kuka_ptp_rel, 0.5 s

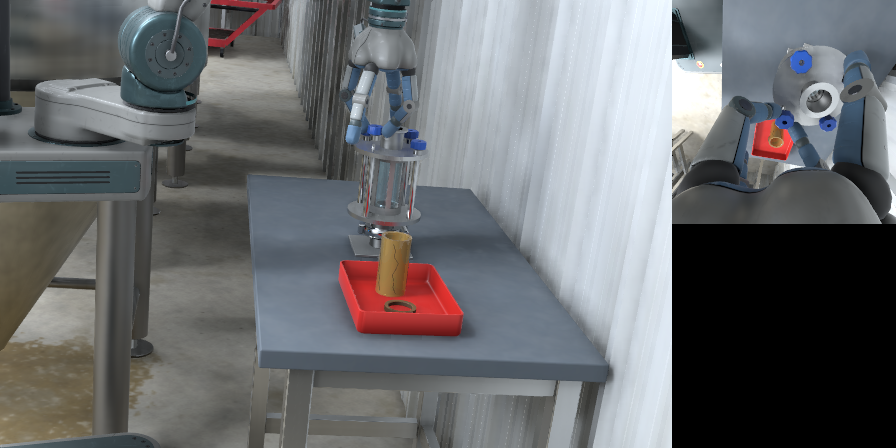R joints 54 -54 10 108 0 62 44, 510 -135 225, 0 0 -100, 72 -69 0, 20, tips 0 -18 157, 102 0 154, 0 21 157, -98 0 155. Torso joints 586. Camera -151 -1603 577, 36 88 -31, 93 -35 10

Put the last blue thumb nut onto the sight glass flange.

PTP_REL {A1 -0.05, A2 -0.17, A3 0.39, A4 0.71, A5 -0.01, A6 -1.11, A7 0.23}
GRIP(5.3)
